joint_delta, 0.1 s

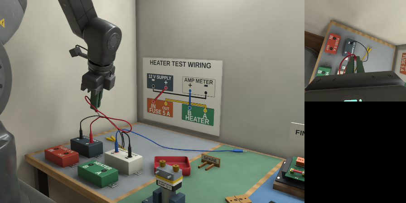R joints -32 41 91 32 30 -105, 511 286 165, 16 41 -90, 90 30 30, 7. Torso joints 417. Base. Camera -28 -394 347, 75 63 -20, 64 -77 0

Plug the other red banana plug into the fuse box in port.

R494491523654508431494
